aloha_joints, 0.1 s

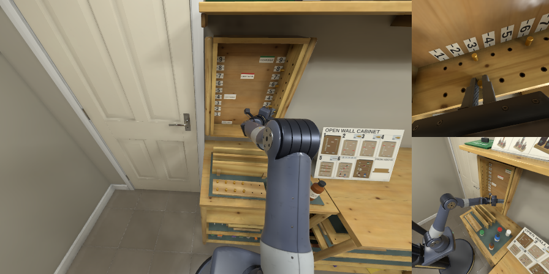R joints -12 48 69 -115 51 -144, 774 -5 1170, 85 -53 1, 0 1 100, 10. Torso joints 528. Base. Camera 24 176 1563, 73 20 -65, 26 -97 0
[-0.214, 0.839, 1.205, -2.012, 0.888, -2.512, 0.10, 0.528, 0.000, 0.000, 0.000]

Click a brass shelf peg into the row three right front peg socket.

[-0.213, 0.840, 1.207, -2.021, 0.892, -2.499, 0.29, 0.528, 0.000, 0.000, 0.000]
